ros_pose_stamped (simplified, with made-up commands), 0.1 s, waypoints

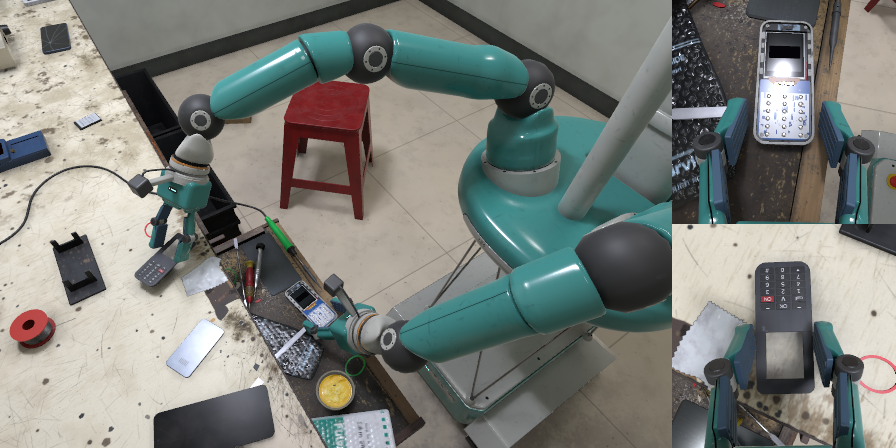R 764 -308 818, 55 27 -79, 44 -90 0, 46. L 576 -103 700, 14 -73 -67, -98 -18 -1, 57. Camera 770 229 1451, -34 -52 -78, -84 54 1
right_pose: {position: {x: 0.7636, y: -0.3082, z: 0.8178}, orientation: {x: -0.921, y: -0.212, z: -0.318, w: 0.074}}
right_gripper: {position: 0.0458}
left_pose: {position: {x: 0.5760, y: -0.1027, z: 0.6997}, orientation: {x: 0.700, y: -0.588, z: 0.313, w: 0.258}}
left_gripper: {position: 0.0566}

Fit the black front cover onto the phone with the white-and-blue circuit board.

right_pose: {position: {x: 0.7525, y: -0.3017, z: 0.8189}, orientation: {x: -0.912, y: -0.248, z: -0.315, w: 0.088}}
right_gripper: {position: 0.0362}
left_pose: {position: {x: 0.5765, y: -0.1033, z: 0.6997}, orientation: {x: 0.703, y: -0.584, z: 0.315, w: 0.256}}
